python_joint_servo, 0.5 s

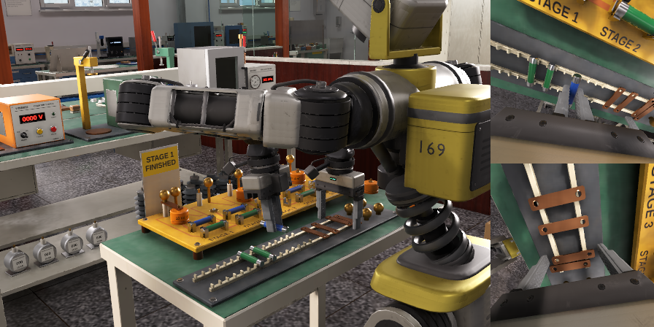R joints 75 39 -102 133 67 -83 4, 269 -111 17, 0 0 -100, 100 4 0, 92. L joints 95 35 -111 127 -87 71 -82, 279 97 59, -17 -3 -98, 16 -99 0, 12. Torso joints 390. Base. Camera -460 820 483, 73 -63 -27, -66 -75 -3
right.servo_j([1.306, 0.686, -1.773, 2.326, 1.165, -1.453, 0.077])
right.gripper.move(0.092)
left.servo_j([1.662, 0.613, -1.938, 2.211, -1.521, 1.245, -1.431])
left.gripper.move(0.012)
torso.move(0.390)
base.move(0.000, 0.000, 0.000)

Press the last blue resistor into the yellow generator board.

right.servo_j([1.304, 0.686, -1.775, 2.325, 1.161, -1.451, 0.077])
right.gripper.move(0.052)
left.gripper.move(0.000)
